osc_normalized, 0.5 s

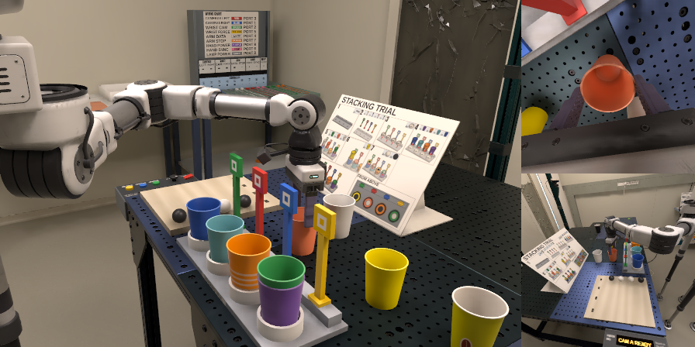R 712 11 90, 0 0 -100, 25 97 0, 71. Base. Camera 214 -676 492, 47 81 -35, 87 -49 1

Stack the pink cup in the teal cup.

[-0.004, 0.004, 0.261, 0.000, 0.000, 0.000, -0.24, 0.000, 0.000, 0.000]
